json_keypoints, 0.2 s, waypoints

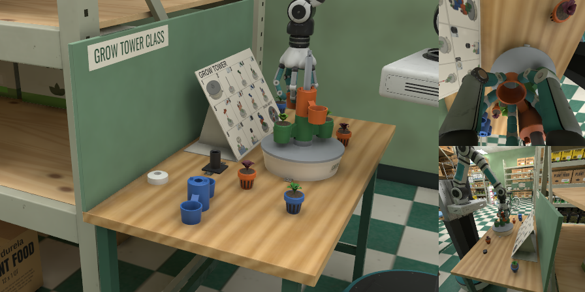R 453 128 202, 0 0 -100, -85 53 0, 45, tips 0 -30 146, 29 -9 146, 17 24 146, -18 25 146, -31 -10 146. Base. Camera -341 1500 655, 58 -73 -37, -78 -62 2
{"arm": {"points": [452.3, 127.7, 321.6, 480.1, 110.2, 201.7, 425.2, 144.9, 201.5], "thumb": [0.0, -30.4, 146.2], "index": [28.8, -9.0, 145.7], "middle": [17.2, 24.4, 146.5], "ring": [-17.9, 25.5, 146.2], "little": [-30.6, -10.1, 145.8]}, "base": [0.0, 0.0, 0.000]}

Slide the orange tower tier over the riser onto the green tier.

{"arm": {"points": [452.3, 127.6, 321.9, 480.7, 109.8, 201.9, 424.5, 145.2, 201.8], "thumb": [0.0, -31.4, 145.8], "index": [29.8, -9.2, 145.3], "middle": [17.5, 25.4, 146.1], "ring": [-18.2, 26.5, 145.8], "little": [-31.7, -10.4, 145.3]}, "base": [0.0, -0.1, 0.000]}
